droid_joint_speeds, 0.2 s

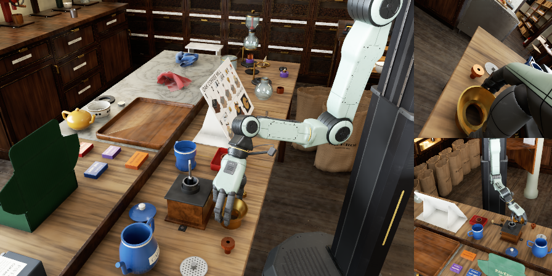R joints -11 2 106 25 -79 -42, 515 185 61, 0 0 -100, 59 81 0, 98, tips 20 -3 149, 31 115 150, 8 114 150, -13 48 77. Torso joints 737. Base. Camera 697 994 817, -11 -85 -52, -99 13 0

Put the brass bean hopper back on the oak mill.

[0.00, -0.01, 0.04, -0.01, -0.02, 0.03, 0.28, 0.000, 0.006, 0.001, -0.003, -0.006, 0.000, 0.000, -0.008, 0.000, 0.000, 0.000, -0.006, 0.000, 0.000, 0.000, 0.00]
